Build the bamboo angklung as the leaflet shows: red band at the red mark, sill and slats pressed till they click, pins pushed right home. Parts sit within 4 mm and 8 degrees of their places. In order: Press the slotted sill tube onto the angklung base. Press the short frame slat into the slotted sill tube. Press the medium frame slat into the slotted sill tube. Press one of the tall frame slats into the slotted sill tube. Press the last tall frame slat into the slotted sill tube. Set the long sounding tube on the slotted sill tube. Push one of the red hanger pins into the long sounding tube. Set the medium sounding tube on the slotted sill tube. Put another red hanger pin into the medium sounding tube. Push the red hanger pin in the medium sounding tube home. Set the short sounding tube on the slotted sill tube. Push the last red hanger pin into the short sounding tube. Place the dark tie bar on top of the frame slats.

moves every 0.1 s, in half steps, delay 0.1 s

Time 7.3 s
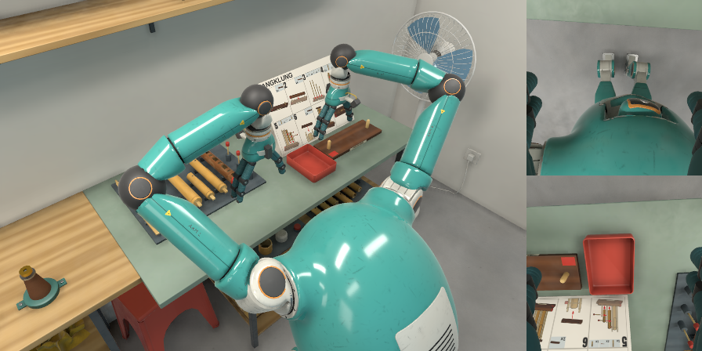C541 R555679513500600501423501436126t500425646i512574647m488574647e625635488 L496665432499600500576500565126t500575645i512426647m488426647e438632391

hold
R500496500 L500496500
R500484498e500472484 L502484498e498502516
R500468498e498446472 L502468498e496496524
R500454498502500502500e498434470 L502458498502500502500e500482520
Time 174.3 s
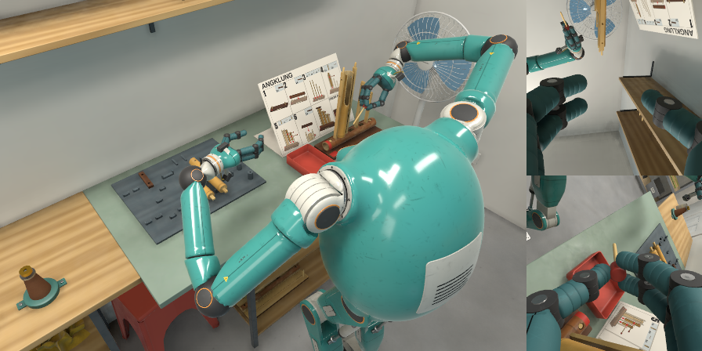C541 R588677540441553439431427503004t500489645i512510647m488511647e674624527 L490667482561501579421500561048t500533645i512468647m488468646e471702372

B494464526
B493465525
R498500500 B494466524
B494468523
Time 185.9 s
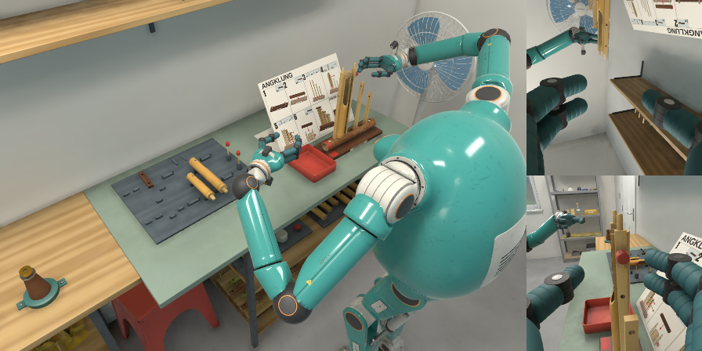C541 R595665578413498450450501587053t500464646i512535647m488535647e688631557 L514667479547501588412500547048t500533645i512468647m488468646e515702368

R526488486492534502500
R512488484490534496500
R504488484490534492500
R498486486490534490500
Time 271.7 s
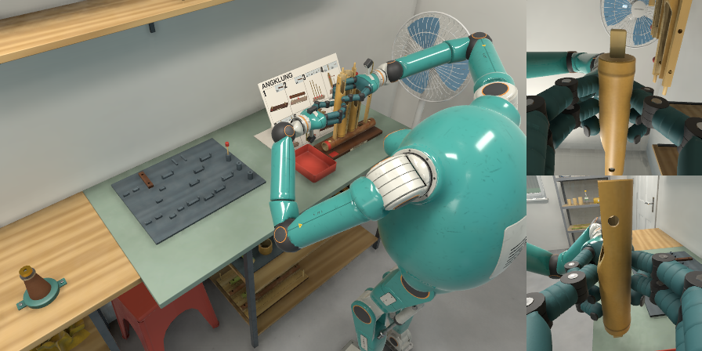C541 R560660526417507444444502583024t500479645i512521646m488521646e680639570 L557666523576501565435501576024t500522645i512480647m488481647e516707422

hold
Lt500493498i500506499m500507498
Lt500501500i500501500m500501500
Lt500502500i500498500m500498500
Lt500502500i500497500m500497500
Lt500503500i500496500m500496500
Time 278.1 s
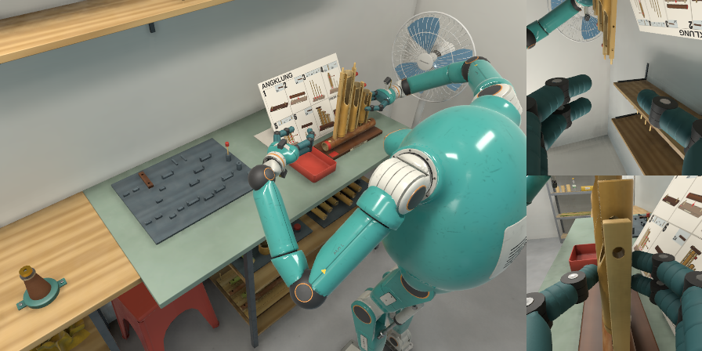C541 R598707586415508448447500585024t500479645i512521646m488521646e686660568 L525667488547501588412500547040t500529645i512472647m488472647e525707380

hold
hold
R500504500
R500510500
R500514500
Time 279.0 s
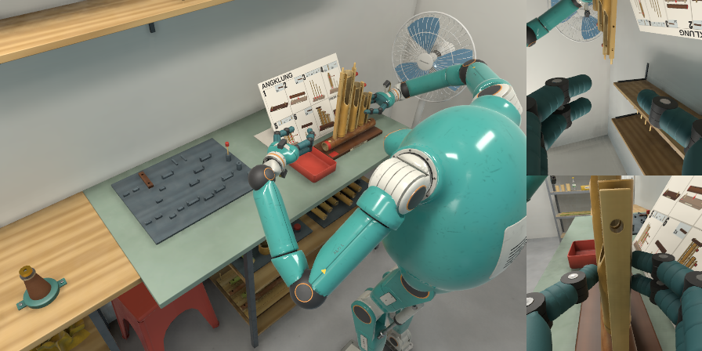C541 R598711586415508447447500585024t500479645i512521646m488521646e685662568 L525667488547501588412500547040t500529645i512472647m488472647e525707380

hold
hold
R500502500
R500504500
hold
R500504500
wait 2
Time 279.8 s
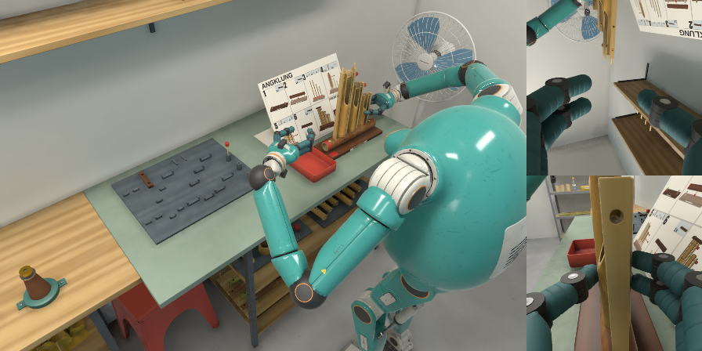C541 R598712586415508448447500585024t500479645i512521646m488521646e684663568 L525667488547501588412500547040t500529645i512472647m488472647e525707380

R500500500
hold
hold
hold
R500500500
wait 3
Rt500511496i500491497m500491497
Rt500503499i500497499m500497499
Rt500499500i500501500m500501500
Rt500498500i500502500m500502500
Rt500497500i500503500m500503500
Rt500496500i500504500m500504500
Rt500494500i500505500m500505500
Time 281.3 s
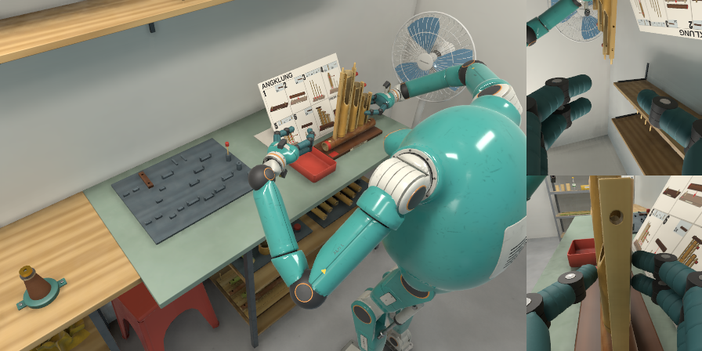C541 R598711586415508448447500585029t500477645i512523647m488523646e684663568 L525667488547501588412500547040t500529645i512472647m488472647e525707380

hold
Rt500497500
hold
hold
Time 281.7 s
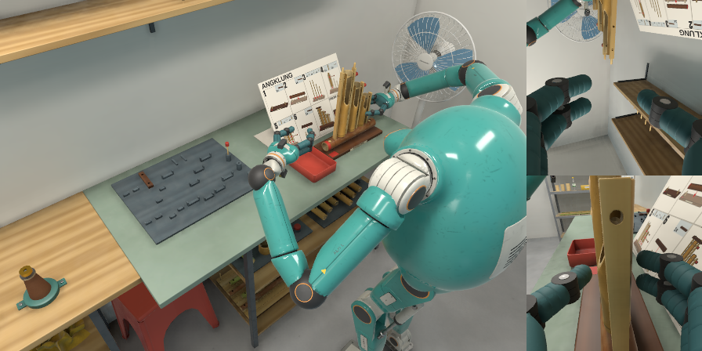C541 R598711586415508448447500585039t500471645i512528647m488527646e684663568 L525667488547501588412500547040t500529645i512472647m488472647e525707380

hold
hold
hold
R514502510
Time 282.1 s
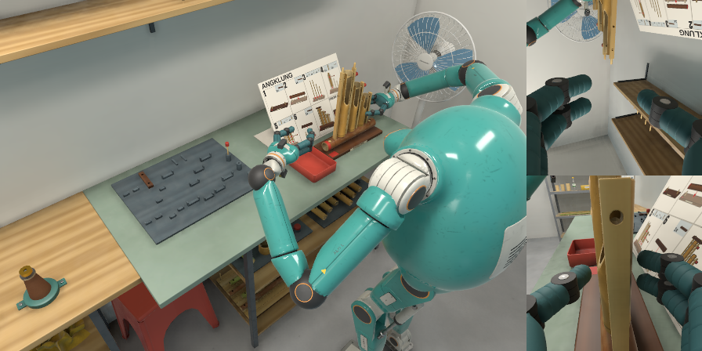C541 R598711586415508448447500585040t500471645i512528647m488528646e684663568 L525667488547501588412500547040t500529645i512472647m488472647e525707380

R530502518
R538500522
R540496524
R540490524
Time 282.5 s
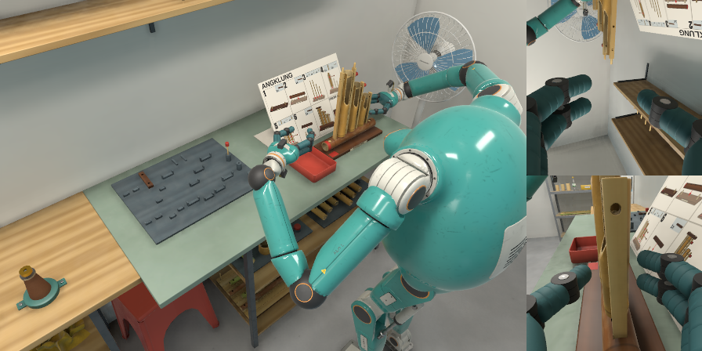C541 R604712589415508448447500585040t500471645i512528647m488528646e685664568 L525667488547501588412500547040t500529645i512472647m488472647e525707380

R534480522
R520468518506496498500
R508458516514490498500
R502448516522484496500
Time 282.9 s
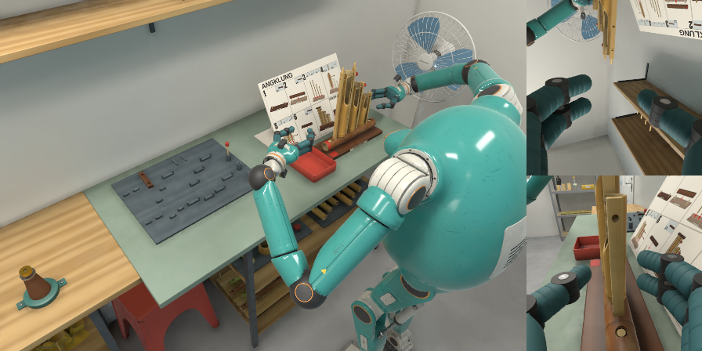C541 R611707594416509447447499585040t500471645i512528647m488528646e687662568 L525667488547501588412500547040t500529645i512472647m488472647e525707380

R500444516526482494500
R500442514526480496500
R500442510528476496500
R500446506528476496500
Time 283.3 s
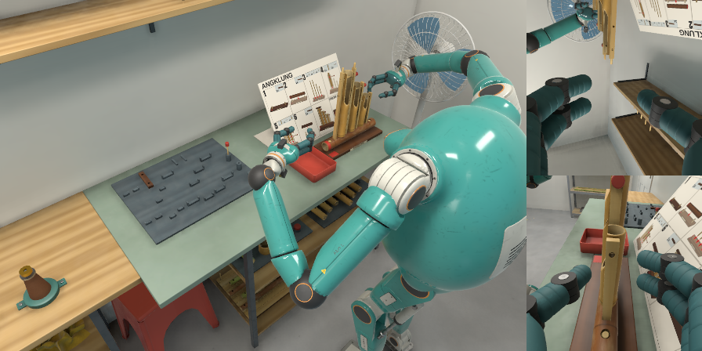C541 R611695597424522439436486575040t500471645i512528647m488528646e683654570 L525667488547501588412500547040t500529645i512472647m488472647e525707380

R498452504528476496500
R498458502528476496500
R496460500530476496500
R492464500530478498500
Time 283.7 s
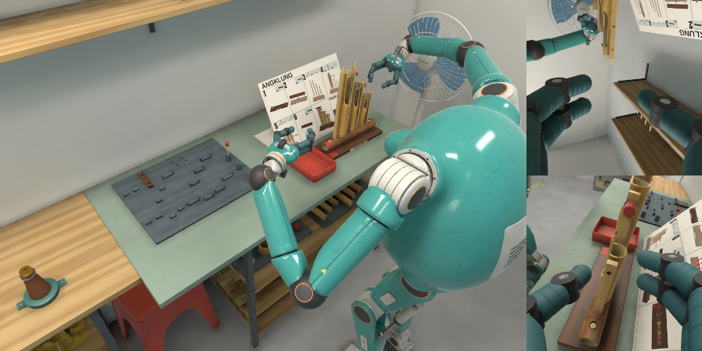C541 R611685598437538433423474558040t500471645i512528647m488528646e677646571 L525667488547501588412500547040t500529645i512472647m488472647e525707380

R488468498530478498500
R486474498530478496500
R482476498530478496500
R480480496528478496500
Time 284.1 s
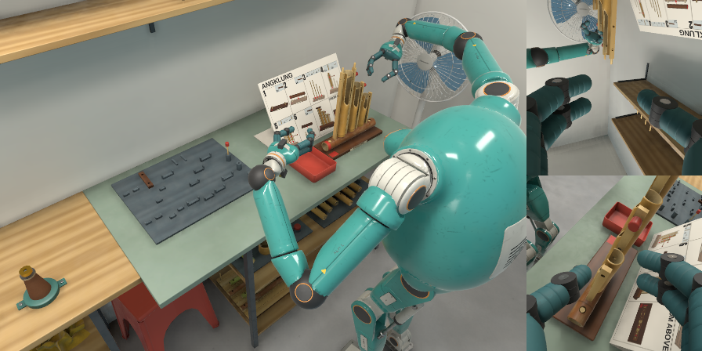C541 R609678598449555434414465536040t500471645i512528647m488528646e673638571 L525667488547501588412500547040t500529645i512472647m488472647e525707380

R476482496528480496500
R474484496530480494500
R472488496528480494500
R472492498524482496500
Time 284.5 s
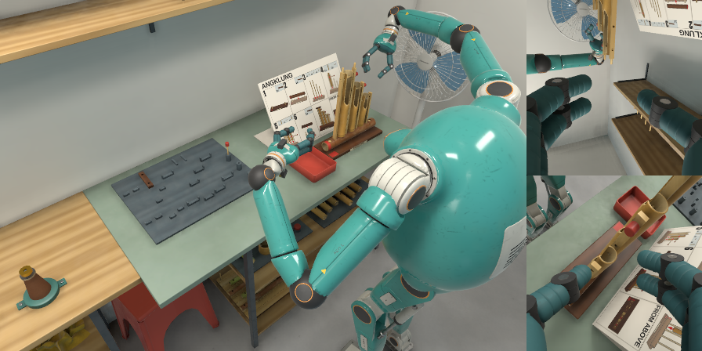C541 R605674598462571440408462514040t500471645i512528647m488528646e668632570 L525667488547501588412500547040t500529645i512472647m488472647e525707380

R476496498520486498500
R482498498516490498500
R488498498512492498500
R492498500
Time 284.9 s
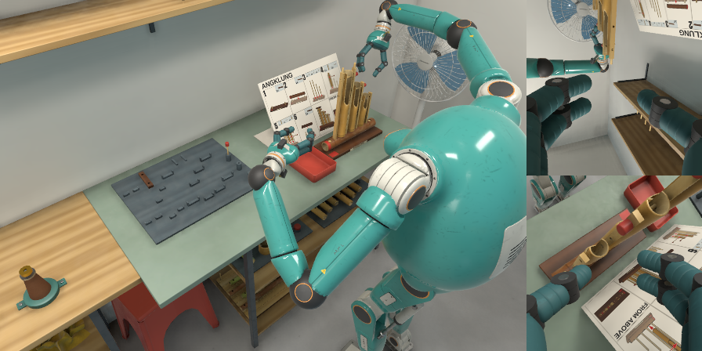C541 R600674597470580448407464497040t500471645i512528647m488528646e664628570 L524667488547501588412500547040t500529645i512472647m488472647e525707380

hold
R500500500
hold
B500500501
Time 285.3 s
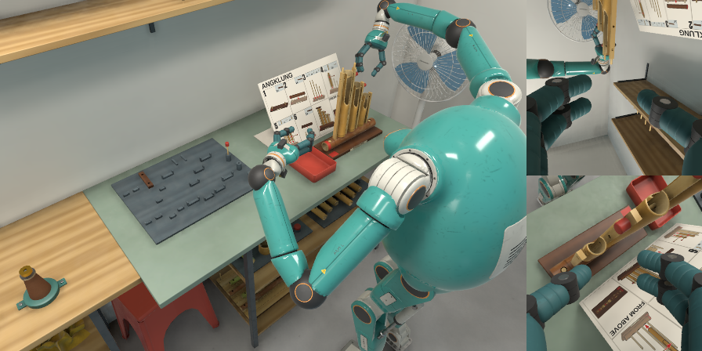C541 R599673597472582450407464495040t500471645i512528647m488528646e663627569 L524667488547501588412500547040t500529645i512472647m488472647e525707380

B503503508
B507508520
B512513535
B516518548
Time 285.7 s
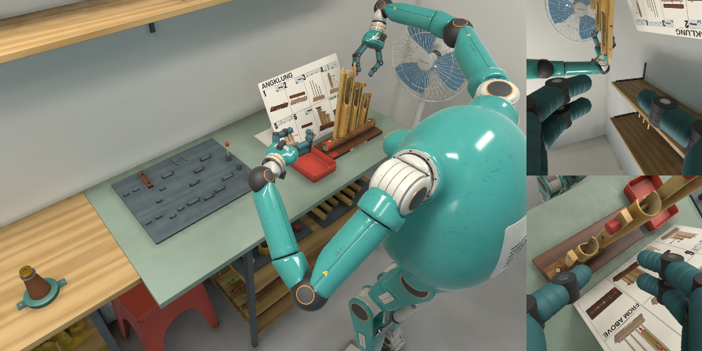C541 R593673597473581449407464492040t500471645i512528647m488528646e658627571 L522667486545501589411500545040t500529645i512472647m488472647e525707377

B519522559
B521525566
B523526571
B523527572
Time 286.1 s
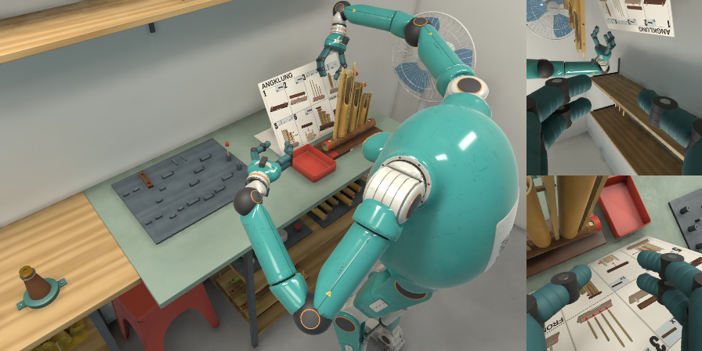C541 R550673588484581444410464474040t500471645i512528647m488528646e613627575 L502667465526501596404500526040t500529645i512472647m488472647e527707356

B522526570
B521524565
B518521557
B515517546
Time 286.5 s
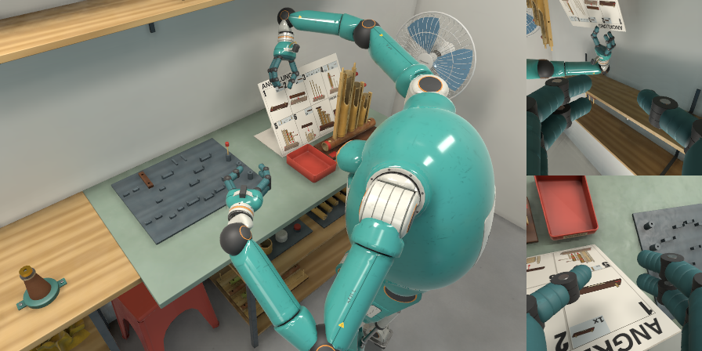C541 R511673571495582442417465457040t500471645i512528647m488528646e581627572 L487667442508501600400500508040t500529645i512472647m488472647e532707342

B511512534
L502498502 B506507520
hold
hold
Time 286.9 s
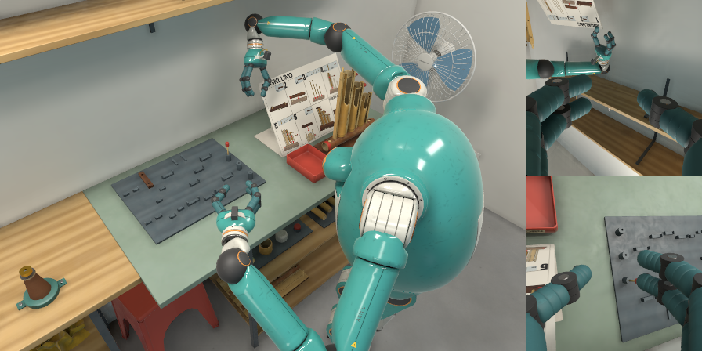C541 R491673558501582442422465449040t500471645i512528647m488528646e560627566 L481667427497501600400500497040t500529645i512472647m488472647e536707333

hold
hold
hold
hold
